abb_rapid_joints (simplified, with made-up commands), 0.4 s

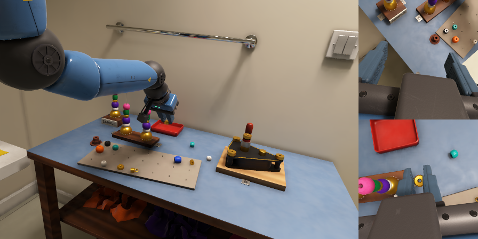R joints 3 5 81 6 -46 -9, 601 -231 115, 64 4 -77, 6 -100 0, 18. L joints 1 -10 119 28 -80 -43, 464 120 239, 45 -45 -77, -70 -71 0, 94. Torso joints 823. Camera -67 -547 399, 86 35 -36, 41 -91 10
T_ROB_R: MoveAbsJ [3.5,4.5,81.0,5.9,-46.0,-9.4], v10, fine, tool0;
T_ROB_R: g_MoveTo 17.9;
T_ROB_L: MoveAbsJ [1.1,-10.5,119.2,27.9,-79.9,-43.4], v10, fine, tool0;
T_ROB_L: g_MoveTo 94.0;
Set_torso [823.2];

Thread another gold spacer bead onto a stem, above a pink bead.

T_ROB_R: MoveAbsJ [-3.3,3.5,96.5,0.0,-60.0,-0.1], v300, fine, tool0;
T_ROB_R: g_MoveTo 0.0;
